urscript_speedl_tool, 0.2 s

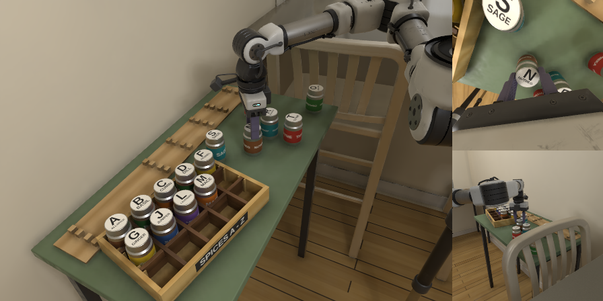R 36 509 727, 1 100 1, -15 -1 99, 43. Base. Camera 585, -4 62 78, 100 7 0

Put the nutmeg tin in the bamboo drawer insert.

speedl(in_tool([-0.001, 0.001, -0.058, 0.00, 0.00, 0.00]), a=5)
rq_move(176)
set_base([0.000, 0.000, 0.00])
